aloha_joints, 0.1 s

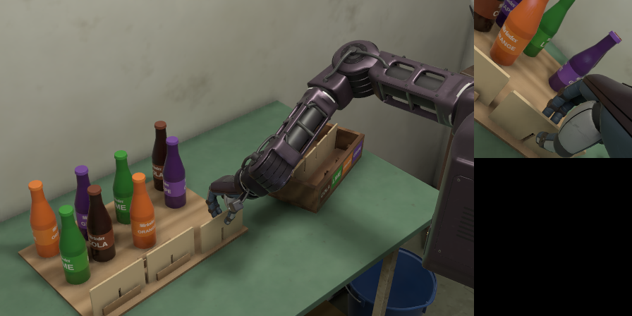R joints 89 19 -118 101 39 -73 112, 537 -26 77, 8 -2 -100, 98 -20 8, 16, tips 13 25 104, 20 54 105, 6 54 105, -8 34 56, -18 33 50. Torso joints 695. Base. Camera -13 789 915, 44 -69 -58, -84 -54 1
[1.559, 0.338, -2.054, 1.762, 0.689, -1.279, 1.960, 0.20, 0.013, 0.025, 0.104, 0.020, 0.054, 0.105, 0.006, 0.054, 0.105, -0.008, 0.034, 0.056, -0.018, 0.033, 0.050, 0.695, 0.000, 0.000, 0.000]

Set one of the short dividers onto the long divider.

[1.559, 0.338, -2.053, 1.766, 0.689, -1.282, 1.962, 0.14, 0.013, 0.029, 0.104, 0.020, 0.050, 0.105, 0.006, 0.049, 0.105, -0.008, 0.034, 0.055, -0.018, 0.033, 0.050, 0.695, 0.000, 0.000, 0.000]
